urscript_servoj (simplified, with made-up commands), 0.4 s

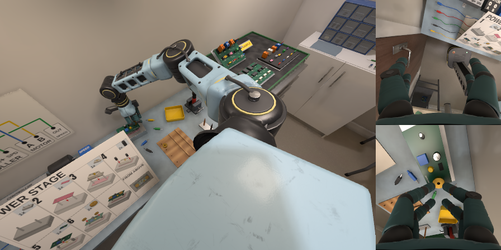R joints 81 40 -108 68 90 -72 72, 532 -303 907, -9 -10 -99, 75 -66 0, 12, tips 19 -13 131, 19 15 131, -19 15 131, -19 -14 131. L joints 158 70 -137 97 -69 107 -69, 412 410 1269, 0 0 -100, 0 -100 0, 112, tips 19 66 131, 19 -66 131, -19 -66 131, -19 66 131. Torso joints 808. Base. Head -60 56. Camera 90 -61 1496, 28 -49 -83, -86 -50 0
right: servoj([1.4181, 0.6955, -1.8914, 1.1933, 1.5663, -1.2649, 1.2489])
right: rq_move(228)
right: set_thumb([0.019, -0.013, 0.131])
right: set_index([0.019, 0.015, 0.131])
right: set_middle([-0.019, 0.015, 0.131])
right: set_ring([-0.019, -0.014, 0.131])
left: servoj([2.7631, 1.2280, -2.3855, 1.6888, -1.1966, 1.8669, -1.2071])
left: rq_move(0)
left: set_thumb([0.019, 0.066, 0.131])
left: set_index([0.019, -0.066, 0.131])
left: set_middle([-0.019, -0.066, 0.131])
left: set_ring([-0.019, 0.066, 0.131])
set_torso([0.808])
set_base([0.000, 0.000, 0.0000])
set_head([-1.0450, 0.9738])

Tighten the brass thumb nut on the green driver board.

right: servoj([1.4533, 0.7325, -1.9403, 1.2819, 1.4667, -1.1422, 0.2207])
right: rq_move(255)
right: set_thumb([0.019, -0.004, 0.127])
right: set_index([0.019, 0.002, 0.126])
right: set_middle([-0.019, 0.001, 0.126])
right: set_ring([-0.019, 0.000, 0.125])
left: servoj([2.7636, 1.2249, -2.3841, 1.6854, -1.1943, 1.8688, -1.2080])
set_torso([0.807])
set_base([0.000, 0.000, -0.0001])
